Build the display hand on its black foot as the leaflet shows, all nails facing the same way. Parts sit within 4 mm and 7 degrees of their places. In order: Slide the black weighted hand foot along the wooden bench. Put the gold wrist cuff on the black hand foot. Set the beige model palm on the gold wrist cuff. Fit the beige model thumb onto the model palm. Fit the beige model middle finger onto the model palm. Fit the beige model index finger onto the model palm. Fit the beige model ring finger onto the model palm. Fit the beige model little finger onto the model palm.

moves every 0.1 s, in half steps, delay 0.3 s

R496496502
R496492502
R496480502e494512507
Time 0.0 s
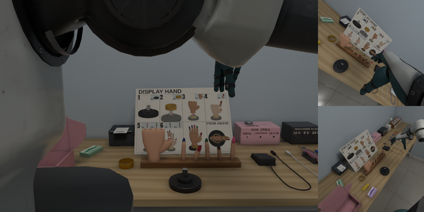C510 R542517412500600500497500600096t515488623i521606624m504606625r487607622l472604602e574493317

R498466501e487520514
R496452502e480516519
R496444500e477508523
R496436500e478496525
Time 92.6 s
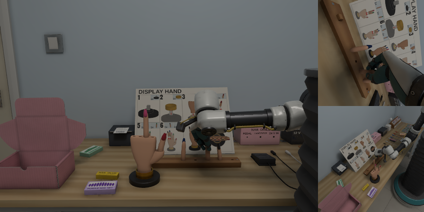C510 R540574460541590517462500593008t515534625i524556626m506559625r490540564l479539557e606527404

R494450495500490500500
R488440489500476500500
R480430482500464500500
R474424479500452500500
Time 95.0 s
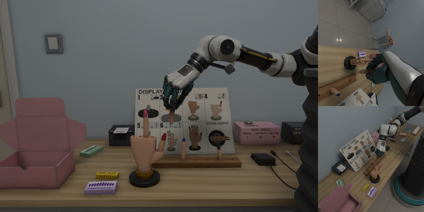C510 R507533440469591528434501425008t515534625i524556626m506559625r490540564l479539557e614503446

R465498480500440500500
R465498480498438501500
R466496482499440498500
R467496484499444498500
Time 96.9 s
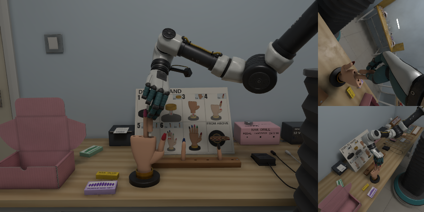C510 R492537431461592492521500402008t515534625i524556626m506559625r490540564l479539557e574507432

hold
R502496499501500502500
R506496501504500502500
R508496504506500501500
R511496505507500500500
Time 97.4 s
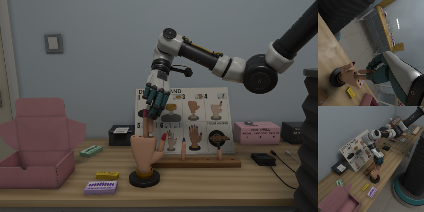C510 R492537431461592492521500402008t515534625i524556626m506559625r490540564l479539557e575507432

R509496503507498500500
R508496502506498501500
hold
hold
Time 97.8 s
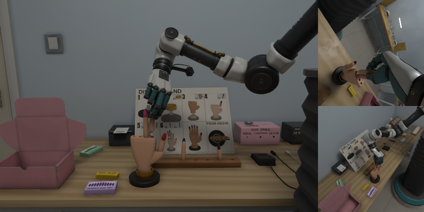C510 R493537433460592496521505402008t515534625i524556626m506559625r490540564l479539557e576507433

hold
R501498497
R499498498500502500500
R499500498
R499502498
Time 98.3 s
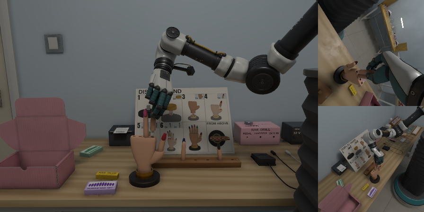C510 R494537433460592496521506402008t515534625i524556626m506559625r490540564l479539557e577508433

R501508497
R501510497
R502510496
R502506496
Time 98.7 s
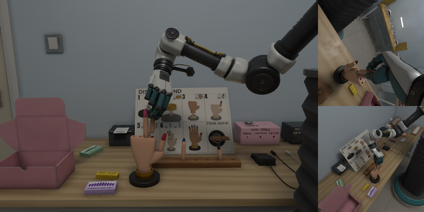C510 R493538433460592497521506402008t515534625i524556626m506559625r490540564l479539557e577508432

hold
R502498499
hold
hold
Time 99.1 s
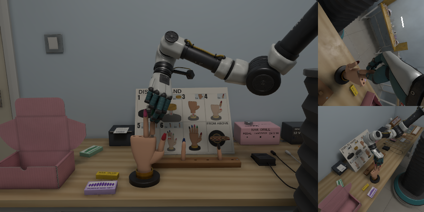C510 R493540433460592497521505402008t515534625i524556626m506559625r490540564l479539557e577508432

R501496497
R501498497
R501504497
R501508497
R502510496
R503506498
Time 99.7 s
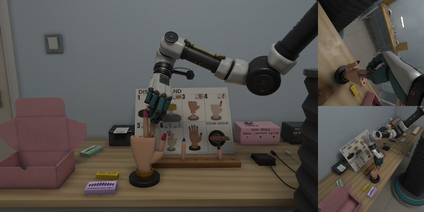C510 R493541433460592497521506402008t515534625i524556626m506559625r490540564l479539557e577508431

R502502499
hold
hold
hold
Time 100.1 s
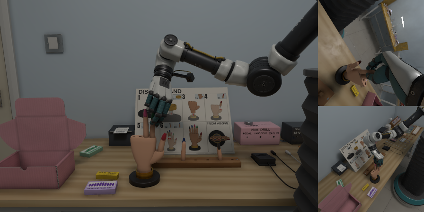C510 R493543433460592497521505402008t515534625i524556626m506559625r490540564l479539557e577509431

Rt500502500m500499500
Rt501500500i500500501m500499500
Rt500498500i500502500m500502500
R501496497t500496500i500505500m500504500
Rt500493500i501513500m500508500r500500501l500500501
Rt500495500i500509500m500506500
Rm500503500r500500502l500500502
Rt500500499i499500499
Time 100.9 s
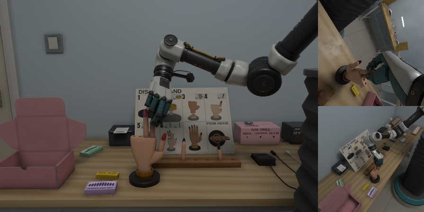C510 R493543433460592497521505402013t515531625i524559626m506561625r490540564l479539557e577509431

hold
hold
hold
R503492498
R503484498
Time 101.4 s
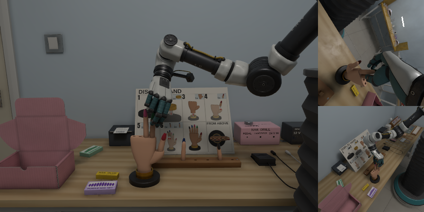C510 R493543433460592497521506402023t515528624i523566625m506566625r490540566l479539559e577509431

R502472499
R502462499t500499500i500501500m500501500
R504452499
R513452508500498500500
R525462522498496501500
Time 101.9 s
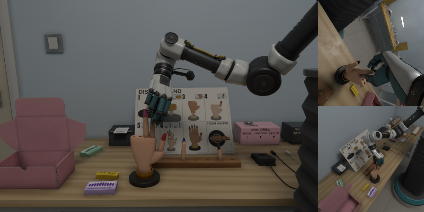C510 R493539433460592497521506402023t515528624i523566625m506566625r490540566l479539559e577508432

R537484537497494502500
R551512550497490502500
R560536561496488501500
R565556564496488501500
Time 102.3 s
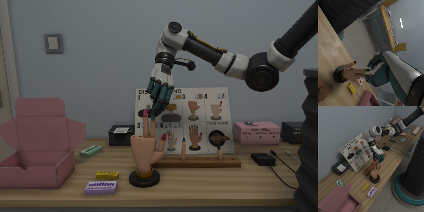C510 R496532436460591496522505403024t515527624i523567625m506567625r490540566l479539559e581504439

R565564564496488501500
R565568564497488502500
R558568557497490502500
R549568547498492501500
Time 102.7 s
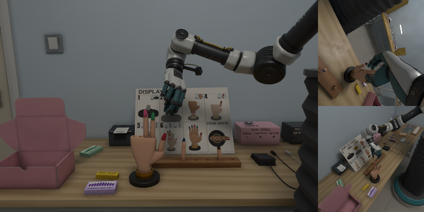C510 R508540449459591490530502405024t515527624i523567625m506567625r490540566l479539559e591500447

R535568534498494501500
R521568520500496500500
R511566509
R503560501
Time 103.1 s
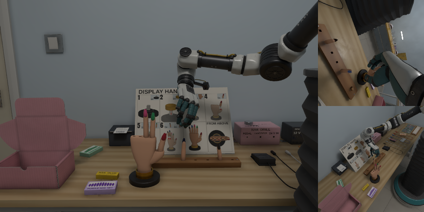C510 R519555460459590485536501407024t515527624i523567625m506567625r490540566l479539559e593499448

R501550497
R501540497
R503528498
R502518496500500500500
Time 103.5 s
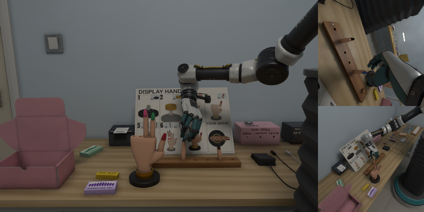C510 R521568462459590484537500407024t515527624i523567625m506567625r490540566l479539559e587503443

R501508497
hold
hold
hold
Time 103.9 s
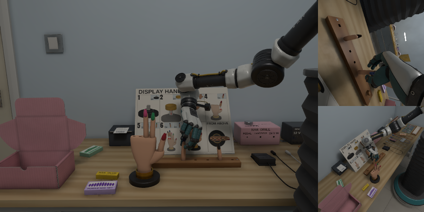C510 R521574462459590483537500407024t515527624i523567625m506567625r490540566l479539559e584503441

R502496499t500501500i500499500m500499500
R500496500r500500499l500500499
Rt500504500i500496500m500495500r499500500l500500501
R499494498i500496500m500495500l500500501
Rt500503500i500495500m500495500r500500501l500500501
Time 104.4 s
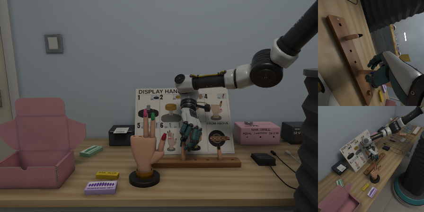C510 R521575462459590484537500407024t515527624i523566625m506566625r490540566l479539559e583503441

Rt500503500i500495500m500495500
Rt500503500i500495500m500495500
Ri500495500m500495500
Rt500503501i500495500m500494500
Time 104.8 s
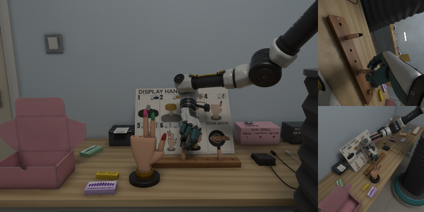C510 R521574462459590484537500407015t515531624i523562625m506561626r490540566l478539560e582503441

Rt500499500i500495500m500500499
Ri500495500
Rt500504499i500499499m500496498l500500499
Rr500500499
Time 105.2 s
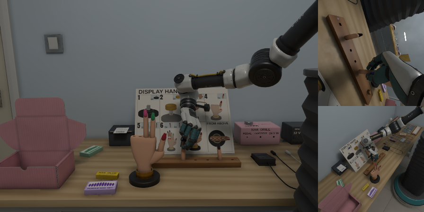C510 R521574462459590484537500407008t515533625i523556626m506557627r490540566l478539560e583503441

Rr500501498l501500498
hold
Rr500500498
hold
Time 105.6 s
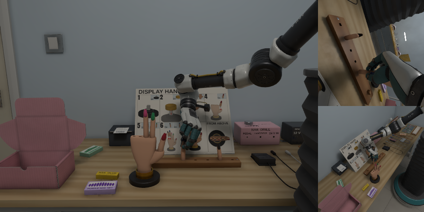C510 R521574462459590484537500407007t515533625i524554625m506557626r490540566l478539559e583503441

Rl500500499
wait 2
R502492496
R502482496
R501472497
R499460498500502500500
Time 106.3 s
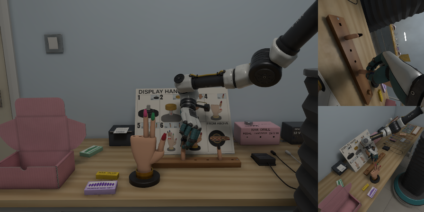C510 R521574462459590484537500407007t516533625i524554625m507557626r490540563l479539557e583503441

R499450498500506500500
R492438498500516500500
R484430498500528500500
R476422497500540500500
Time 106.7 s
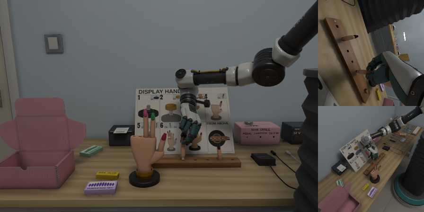C510 R520567462459590484536500407007t516533625i524554625m506557626r490540563l479539557e588502444

R472416495500548500500
R471412493500552500500
R470412491500552500500
R470414491498552501500
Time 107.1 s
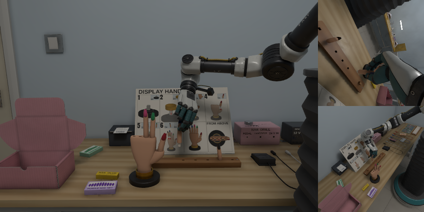C510 R516553463457590496511501401007t516533625i524554625m506557626r490540563l479539557e599497451

R470416491498552501500
R472426490498552501500
R471440489500552500500
R471460489499552498500
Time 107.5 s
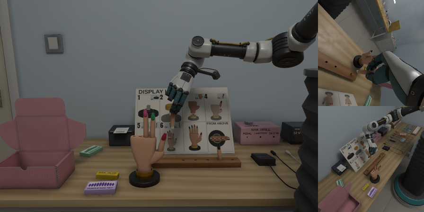C510 R510536462458590511475501403007t516533625i524554625m506557626r490540563l479539557e609486459

R469478487498552501500
R469490487498552501500
R471496486500552500500
R471496486500554500500
